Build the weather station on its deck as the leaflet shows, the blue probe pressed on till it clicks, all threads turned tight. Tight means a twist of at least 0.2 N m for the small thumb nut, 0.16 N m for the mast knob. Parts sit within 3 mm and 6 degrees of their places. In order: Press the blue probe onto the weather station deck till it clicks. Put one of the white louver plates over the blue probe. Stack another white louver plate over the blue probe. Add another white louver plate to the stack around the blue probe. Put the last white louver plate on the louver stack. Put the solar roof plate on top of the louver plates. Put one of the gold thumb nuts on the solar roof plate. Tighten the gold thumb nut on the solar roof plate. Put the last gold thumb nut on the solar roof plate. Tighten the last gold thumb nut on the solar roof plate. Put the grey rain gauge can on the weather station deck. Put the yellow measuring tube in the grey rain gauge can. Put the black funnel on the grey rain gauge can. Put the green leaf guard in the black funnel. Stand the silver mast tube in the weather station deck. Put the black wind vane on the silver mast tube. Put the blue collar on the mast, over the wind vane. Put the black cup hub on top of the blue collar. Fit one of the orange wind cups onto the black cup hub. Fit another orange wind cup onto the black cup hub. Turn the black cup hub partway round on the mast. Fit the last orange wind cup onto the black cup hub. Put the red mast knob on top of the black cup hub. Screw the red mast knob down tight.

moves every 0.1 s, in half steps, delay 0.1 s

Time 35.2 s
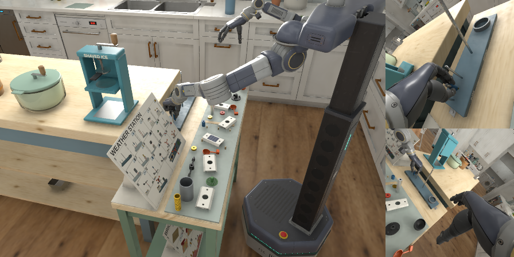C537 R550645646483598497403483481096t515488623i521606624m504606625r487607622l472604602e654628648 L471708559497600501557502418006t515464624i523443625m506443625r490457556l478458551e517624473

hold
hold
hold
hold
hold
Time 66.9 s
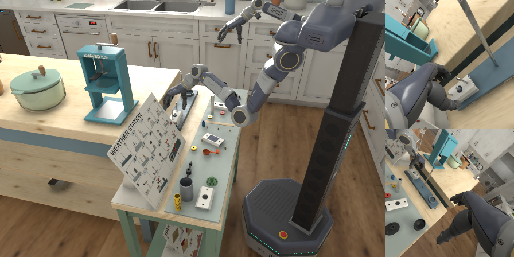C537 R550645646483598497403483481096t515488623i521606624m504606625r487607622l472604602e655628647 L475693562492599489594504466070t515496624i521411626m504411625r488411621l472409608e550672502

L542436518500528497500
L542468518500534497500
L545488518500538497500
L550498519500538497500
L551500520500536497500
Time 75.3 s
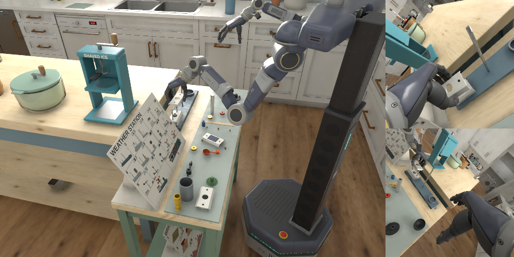C537 R550645646483598497403483481096t515488623i521606624m504606625r487607622l472604602e655628647 L475687564499600497594500465053t515487624i521420625m504419625r487423622l472423609e546670502

L484522488500486500500
L494516495500494500500
hold
L503498500500500503500m500506499r501503500
hold
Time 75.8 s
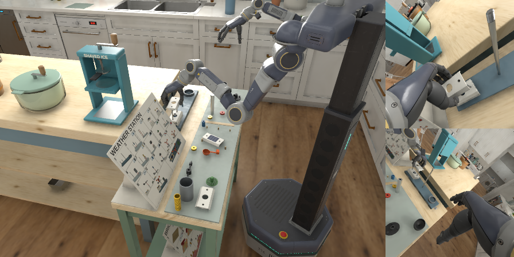C537 R550645646483598497403483481096t515488623i521606624m504606625r487607622l472604602e655628647 L471691562499600497597500475053t515487624i521420625m504419625r487423622l472423609e546669503

hold
L503502497494502500500
L503504497490504502500
L503502500
L503502500497500500500
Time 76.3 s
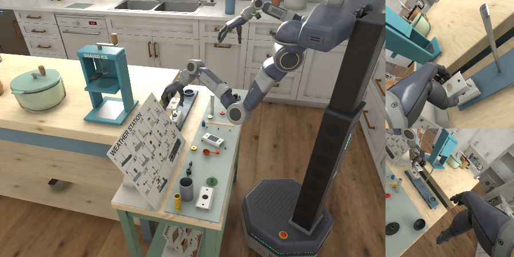C537 R550645646483599497403483481096t515488623i521606624m504606625r487607622l472604602e655628647 L472691562498600492596500473053t515487624i521420625m504419625r488423622l472423609e546669503

L501504498
L501504498
L501504498
L501504498
L501506498
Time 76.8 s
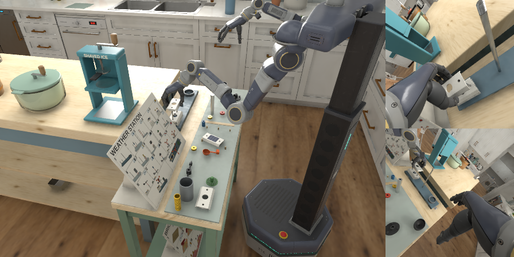C537 R550645646483598497403483481096t515488623i521606624m504606625r487607622l472604602e655628647 L472693562498600492596500473053t515487624i521420625m504419625r488423622l472423609e546669503

L503508497
hold
L501500498
hold
hold
L501508498
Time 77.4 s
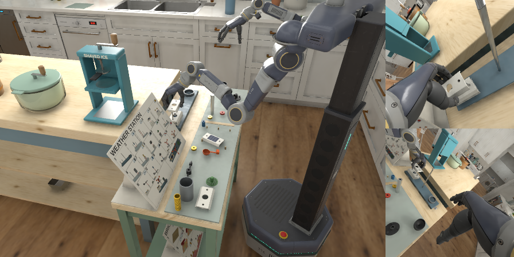C537 R550645646483598497403483481096t515488623i521606624m504606625r487607622l472604602e655628647 L472694562498600492596500473053t515487624i521420625m504419625r488423622l472423609e547670503

L501518498498502499500
L501528498
L501532498500500500500
L503534497
L503534497
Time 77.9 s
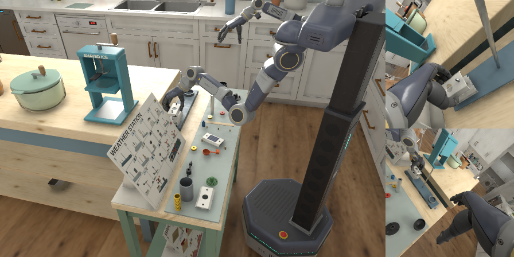C537 R550645646483599497403483481096t515488623i521606624m504606625r487607622l472604602e655628647 L472701562498600491596499473053t515487624i522420625m504419625r488423622l472423609e548671503

L501530498
L501522498
L501514498e497500495
L501506498
L501502498
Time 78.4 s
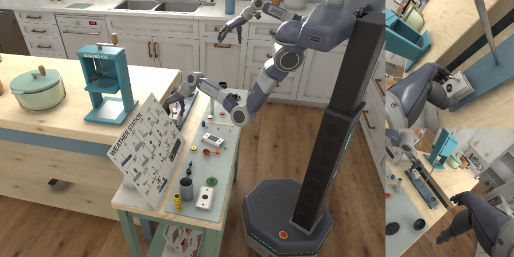C537 R550645646483598497403483481096t515488623i521606624m504606625r487607622l472604602e655628647 L472707562498600491596500473053t515487624i522420625m504419625r488423622l472423609e550672502

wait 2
Lt500490500i500506500m500503500r500502500
L501502498500502500500t500499500i500500501m500501500r500501500
Lt500501500i500498500m500498500r500498500l500498500
L503498497t500502500i500497500m500497500r500496500l500497500
L503486497500498500500t500503500i500496500m500496500r500495500l500495500
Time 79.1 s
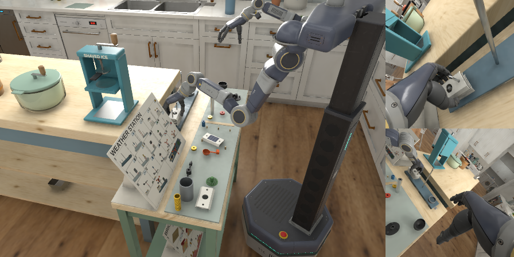C537 R550645646483598497403483481096t515488623i521606624m504606625r487607622l472604602e655628648 L472707562498600491596500472056t515490624i522418626m504418625r488422622l472422609e550672501

L501472498t500506500i500495500m500494500r500490500l500490500
L500466500t500504500m500496500r500492500l501492500
L503472500t500502500l501496500
L503484500r500499500
Ll500499500
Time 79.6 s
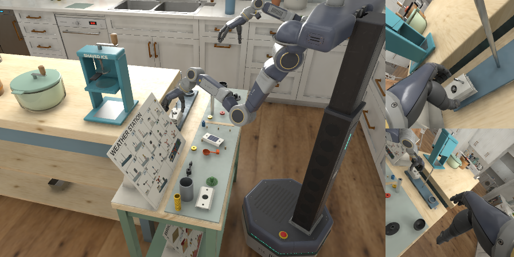C537 R550645646483598497403483481096t515488623i521606624m504606625r487607622l472604602e655628648 L472701562498600491596500473067t515494624i522413625m504413625r488412622l473412609e549671502

L501498498i499500500l500499500
Ll500499500
L501494498t500496500i500504500m500504500r500504500l500505500
L501466498t500488500i500512500m500512500r500512500l500513500
L501432498t500488500i500512500m500512500
L502410491t500489500i500512500m500512500r500512500l500511500
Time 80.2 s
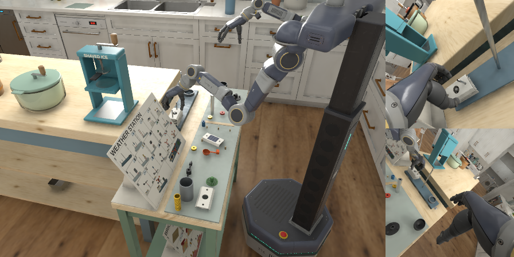C537 R550645646483599497403483481096t515488623i521606624m504606625r487607622l472604602e655628648 L472696562498600491596500473052t515487625i521420626m504420626r487420622l473420609e548671502

L507406477501498498500t500490500i500512500m500512500r500513500l500511500
L516434445501486498500t500491500i500508500m500507500r500508500l500505500
L522468413503476500500t500491500i500506500m500506500r500506499l500505500e522514471
L526490396506472500500t500496500i500503500
L528498392506470500500t500500499m500501500r500502500
